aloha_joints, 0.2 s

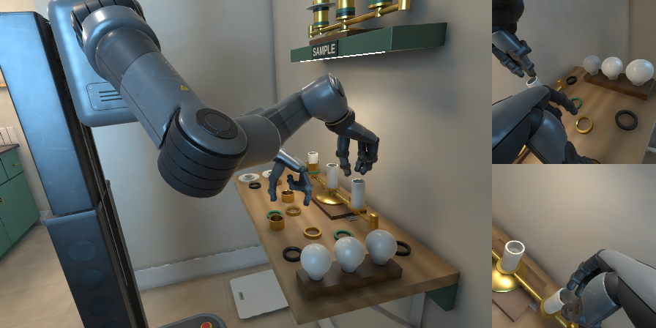R joints 16 53 -34 116 26 -67 48, 562 -231 161, -1 0 -100, 100 5 -1, 21, tips 17 28 124, 25 66 125, 6 65 125, -13 40 67. L joints 27 11 -67 100 14 -63 49, 406 -182 96, -18 -19 -97, -81 58 4, 46, tips 17 -4 123, 27 -89 125, 6 -44 75, -13 -40 67. Torso joints 778. Base. Camera 124 -769 421, 26 91 -33, 95 -31 -9
[0.463, 0.199, -1.169, 1.750, 0.246, -1.099, 0.861, 0.48, 0.017, -0.004, 0.123, 0.027, -0.089, 0.125, 0.006, -0.044, 0.075, -0.013, -0.040, 0.067, 0.277, 0.932, -0.599, 2.026, 0.458, -1.163, 0.836, 0.21, 0.017, 0.028, 0.124, 0.025, 0.066, 0.125, 0.006, 0.065, 0.125, -0.013, 0.040, 0.067, 0.778, 0.000, 0.000, 0.000]

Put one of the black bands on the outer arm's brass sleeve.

[0.469, 0.113, -1.225, 1.620, 0.243, -0.992, 0.873, 0.48, 0.017, -0.003, 0.123, 0.027, -0.089, 0.125, 0.006, -0.043, 0.075, -0.013, -0.040, 0.067, 0.276, 0.933, -0.598, 2.028, 0.459, -1.162, 0.836, 0.21, 0.017, 0.028, 0.124, 0.025, 0.066, 0.125, 0.006, 0.065, 0.124, -0.013, 0.040, 0.067, 0.778, 0.000, 0.000, 0.000]
